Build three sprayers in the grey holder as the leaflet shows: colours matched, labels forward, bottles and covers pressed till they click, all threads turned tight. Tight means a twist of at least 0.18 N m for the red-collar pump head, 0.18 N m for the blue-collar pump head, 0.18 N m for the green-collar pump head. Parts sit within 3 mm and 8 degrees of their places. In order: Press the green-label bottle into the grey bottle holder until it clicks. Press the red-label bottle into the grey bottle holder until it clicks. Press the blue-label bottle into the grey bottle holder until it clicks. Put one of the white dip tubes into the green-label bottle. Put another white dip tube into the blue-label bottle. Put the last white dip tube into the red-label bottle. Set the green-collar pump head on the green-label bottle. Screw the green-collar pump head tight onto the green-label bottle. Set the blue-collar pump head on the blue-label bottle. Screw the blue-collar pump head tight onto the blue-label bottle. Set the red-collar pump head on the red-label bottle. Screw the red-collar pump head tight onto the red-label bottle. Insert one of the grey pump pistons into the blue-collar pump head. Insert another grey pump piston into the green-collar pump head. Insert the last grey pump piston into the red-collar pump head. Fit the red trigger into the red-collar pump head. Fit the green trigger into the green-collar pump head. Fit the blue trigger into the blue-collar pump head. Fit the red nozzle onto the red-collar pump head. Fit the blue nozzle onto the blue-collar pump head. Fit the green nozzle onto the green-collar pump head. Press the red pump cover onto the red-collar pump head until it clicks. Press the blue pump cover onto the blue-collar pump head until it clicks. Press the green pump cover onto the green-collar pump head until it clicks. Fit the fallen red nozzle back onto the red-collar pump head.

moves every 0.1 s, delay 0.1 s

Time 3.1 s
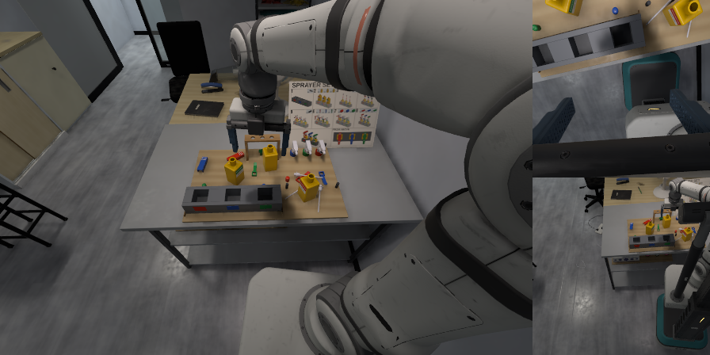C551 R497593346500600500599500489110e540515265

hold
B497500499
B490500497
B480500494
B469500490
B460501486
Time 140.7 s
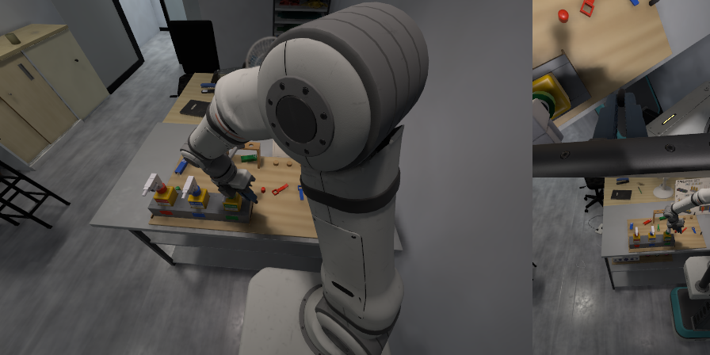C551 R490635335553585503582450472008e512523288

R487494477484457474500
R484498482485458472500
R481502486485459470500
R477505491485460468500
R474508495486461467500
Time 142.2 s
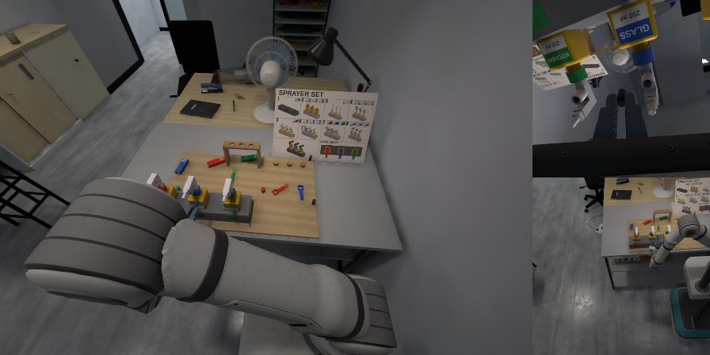C551 R444636332519501598402489519008e466549271

R488498515499490488500
R497498512500496496500
hold
R500499501500500500500
R501500500
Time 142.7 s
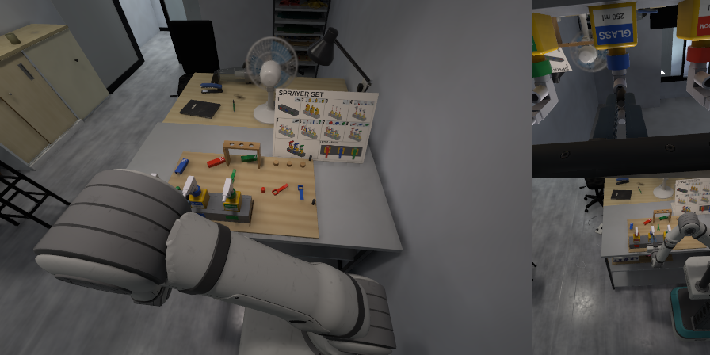C551 R440636336509500600400500509008e467549273

R501500500500501500509
R501499502500501500500
R501498504499502500500
R502499505499502500509
R501501505500501500509
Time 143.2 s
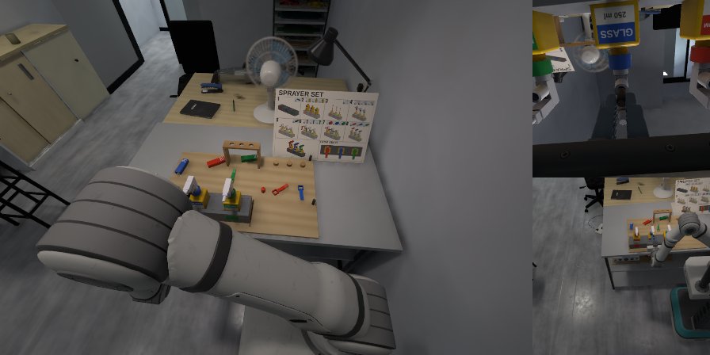C551 R441635337512501599401501512010e468548274

R501501505500500500509
R500500505500500500509
hold
hold
R500500500500500500509
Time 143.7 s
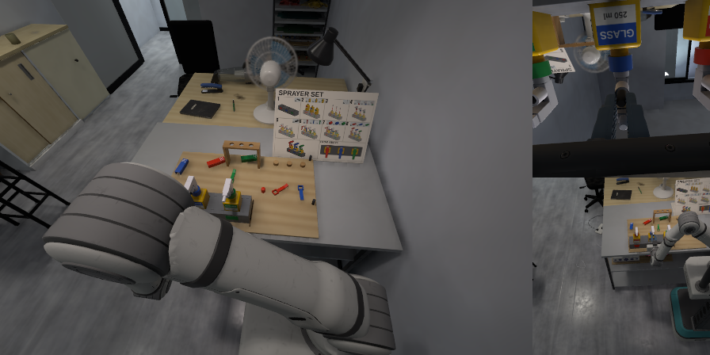C551 R441636339512501599401501512011e468549275

hold
R501500501
R501500504
R501500508
R501500510
R501500509
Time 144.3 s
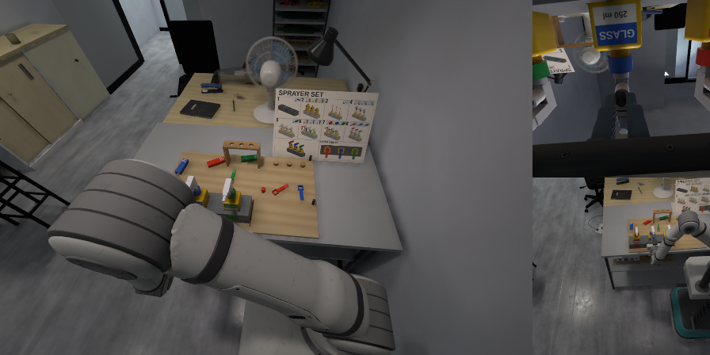C551 R442636342512501599401501512011e468549277

R501500507
R501500505
hold
hold
R501500501500500500510
R501500501500500500508
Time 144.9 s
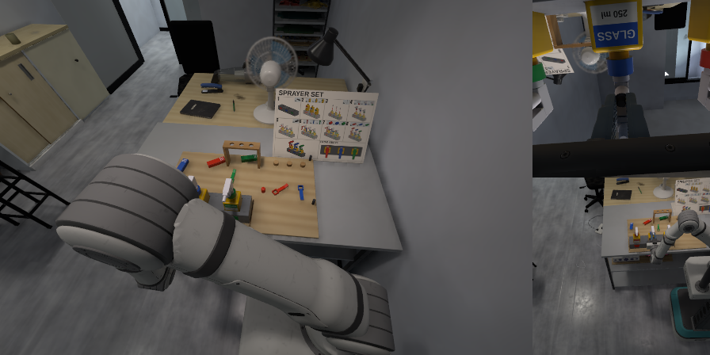C551 R442636344512501599401501512011e468549278

hold
hold
hold
hold
R499499495
R500500490500501501500
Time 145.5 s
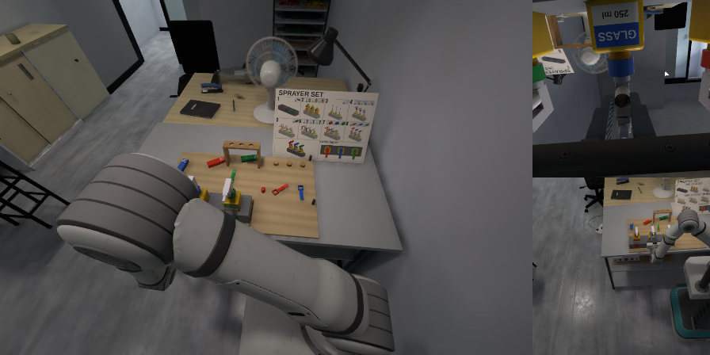C551 R442636344512501599401501512019e468549278

R504502488500502504500
R509505490500504507500
R515507492500506510500
R520509493501509514500
R531512493502513520500
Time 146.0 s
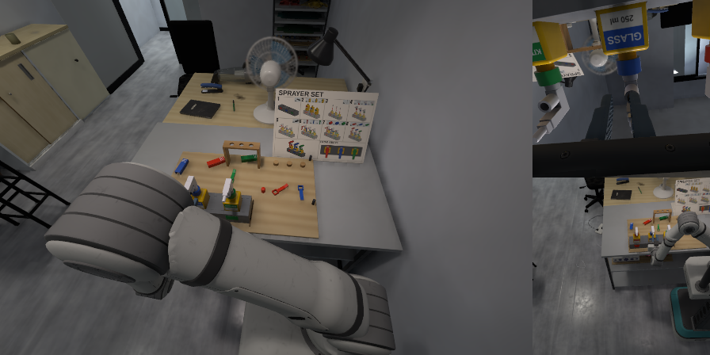C551 R446638339518502598402490518019e467550275

R541515493504518527500
R553514492506523533500
R560513491509527537503
R563509491511530539500
R562506492512531539500
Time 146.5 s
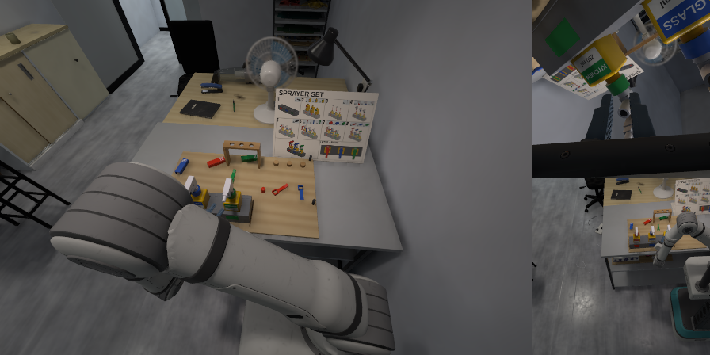C551 R470645334550510586434440545021e468549279

R560502494512532539500
R558501495513533538500
R555502497513535536500
R551503499512536534500
R546505502512538533500
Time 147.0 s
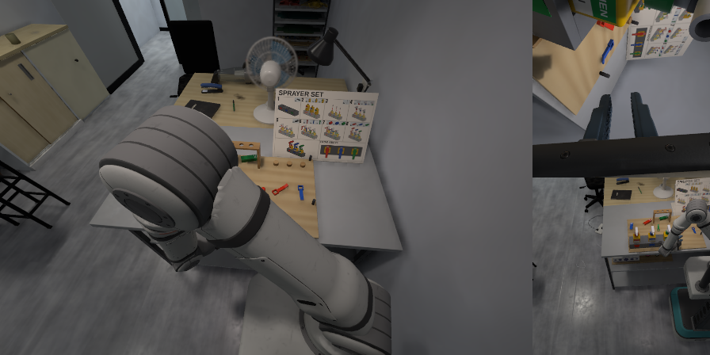C551 R499646331576536553513410542022e486536289

R542507505512539531500
R538509509512540529500
R534510512512541527500
R532511515512542525500
R530512517512543524500
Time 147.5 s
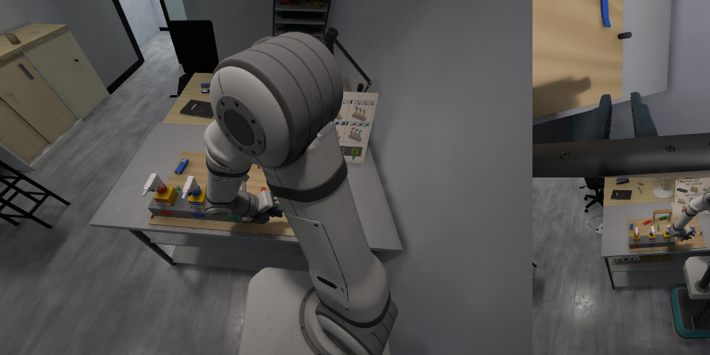C551 R519651335571569511570429490022e510528298

R528512518512543523500
R527512518513544523500
R524513519513544522500
R523513520513544521500
R523513522514544520500
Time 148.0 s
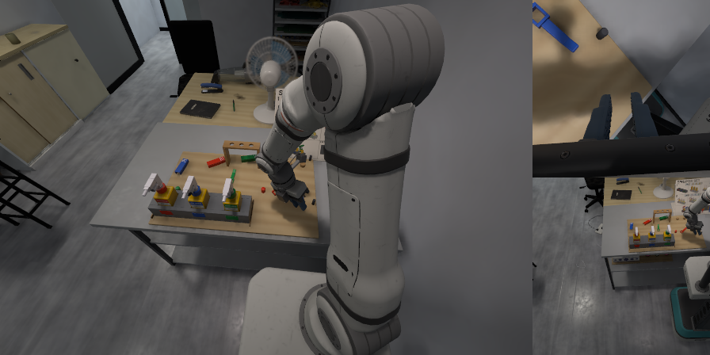C551 R533657344535593486557467424022e530525304

R525511524515544518500
R526511524515541515500
R525512523513535511500
R518513515509523507500
R510513508505512504500
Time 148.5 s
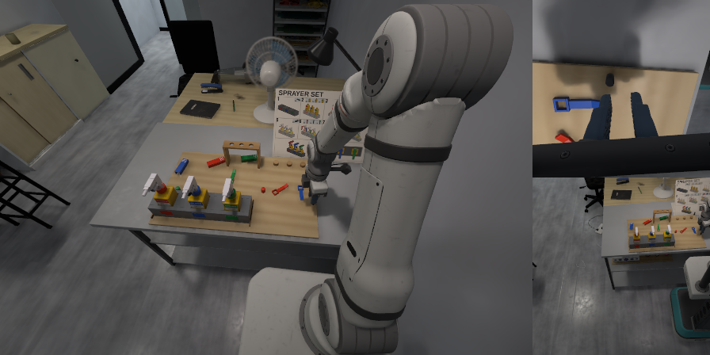C551 R546663356501600498497498400022e544527308

R503509502
R500504501500501500500
R500500500
hold
R500501500
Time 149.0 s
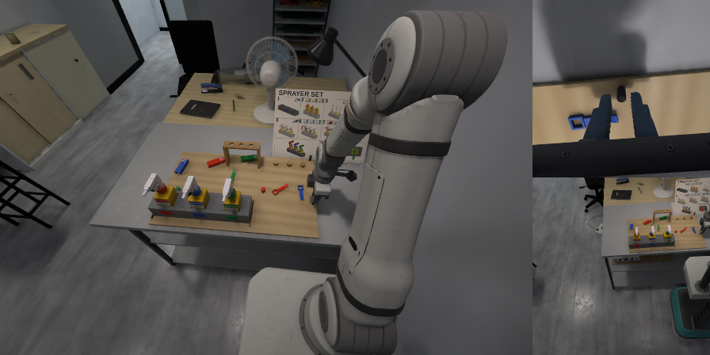C551 R547666357499600500490500400022e545528310

R499506500
R499511500
R499509499
R500504499501500500500
hold
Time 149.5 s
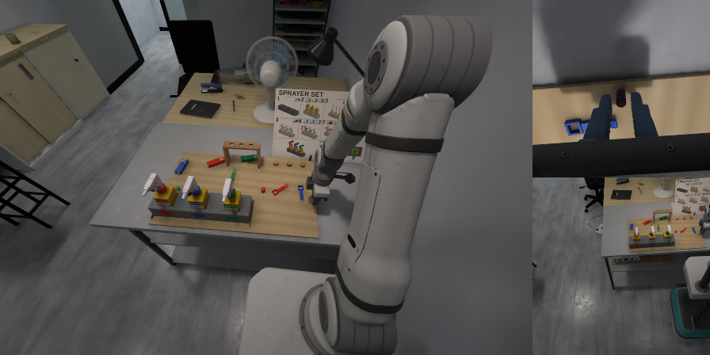C551 R547670357499600500490500400022e545529313

R500499500500500500478
hold
hold
R500500500
hold
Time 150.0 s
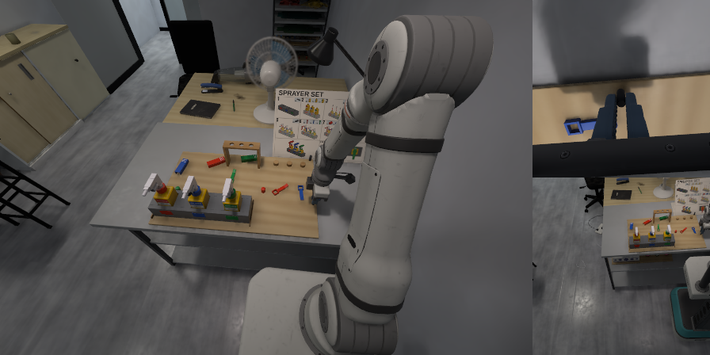C551 R547670357499600500490500400009e545529313

hold
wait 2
R499492499500498499500
R496484497499494498500
R488481491495484496500
R481484485490473492500
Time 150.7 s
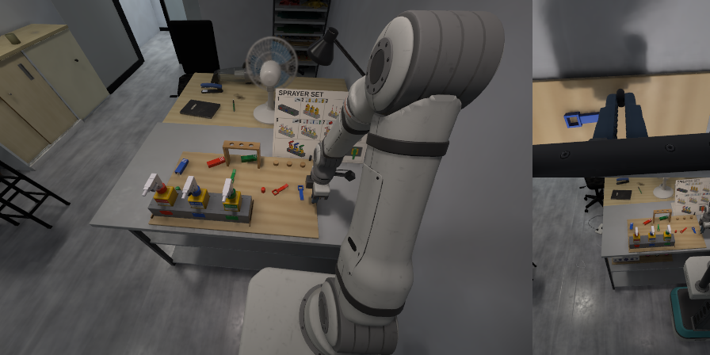C551 R545665356502600498500498400008e542527309

R477487481486462488500
R476486478484456485500
R478485479484454483500
R480484481485454481500
R480483483485454480500
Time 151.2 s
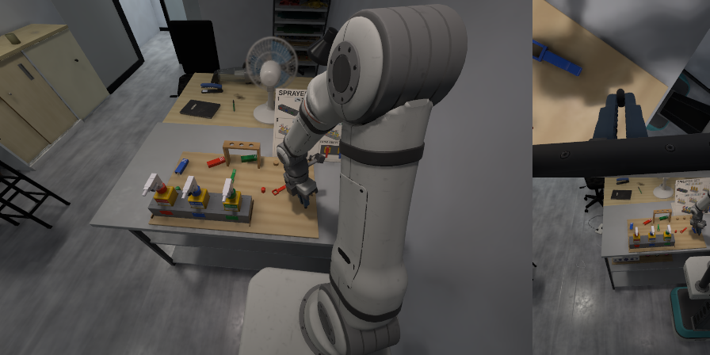C551 R534657345536592486562465430008e528526305

R479483483485454479500
R477483483485455478500
R475483484486456477500
R473484485485457476500
R472486486485457474500
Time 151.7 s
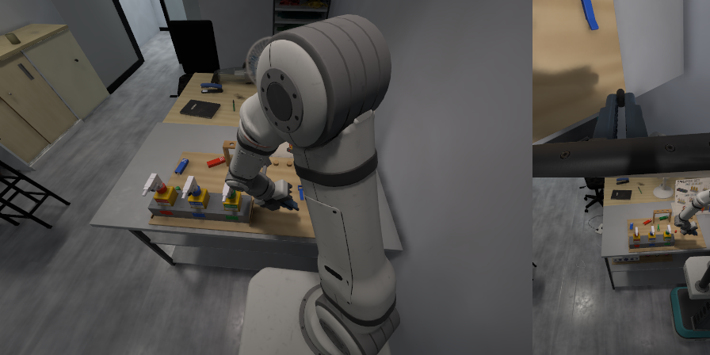C551 R521649337572569509569427502008e509528298

R470489487485458472500
R468490488485460471500
R466492490485461469500
R465493492486462468500
R463494493487463466500
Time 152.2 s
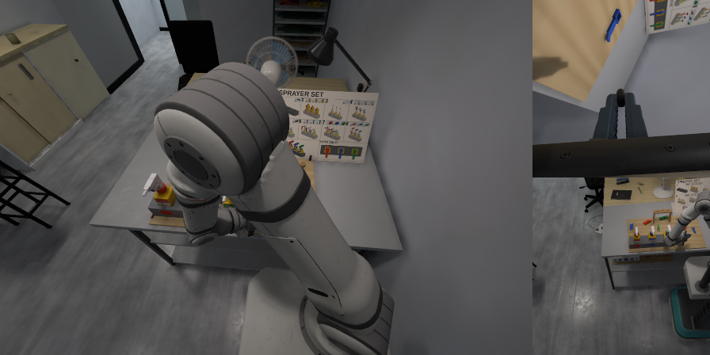C551 R505644332578535552503416554008e487535288

R462494494488464465500
R462493496488464463500
R461491497489465463500
R460490497491466462500
R460489497492467461500
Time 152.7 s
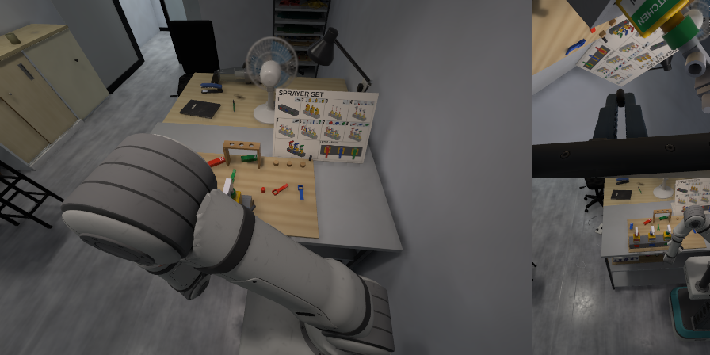C551 R485640330546508588424452544008e473543275

R462490497494469462500
R466491499497473466500
R477494506499481477500
R489497512500490488500
R498499511500497496500
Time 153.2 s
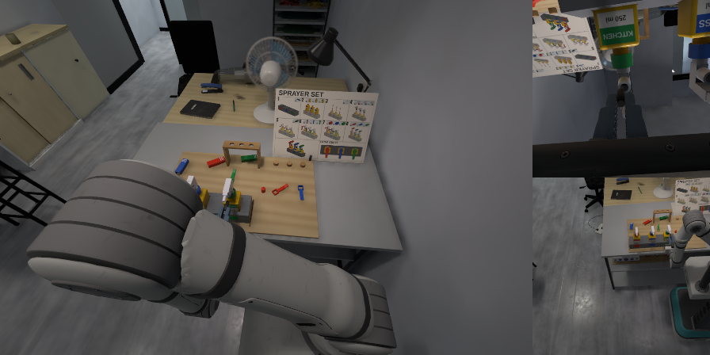C551 R471636332510500600400499510008e472543272

hold
R500500500500500500500
hold
R501500501500500500509
R501498503500499500500
R501498504
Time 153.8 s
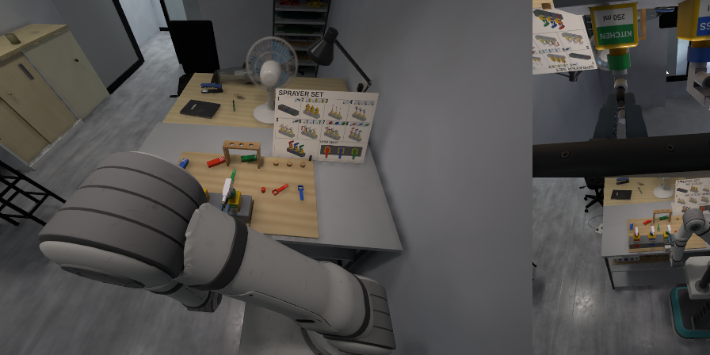C551 R471636333509500600400500509008e473543274

R500499505
R500501506
R500501506500500500509
R501500505500500500509
R500499502500500500509
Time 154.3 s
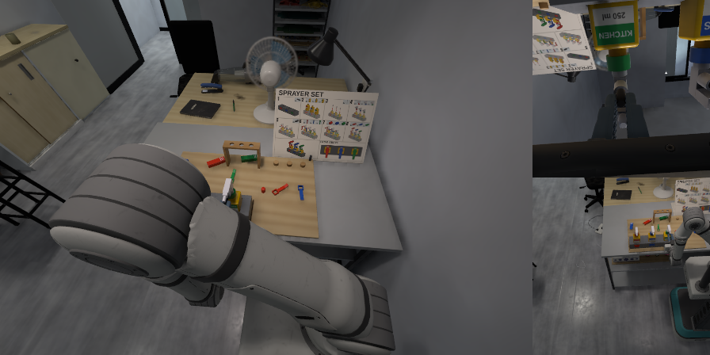C551 R471636336508500600400500508010e473543276

R500500501500500500509
R500500500
R500500500500500500509
hold
R501500504
R501500508
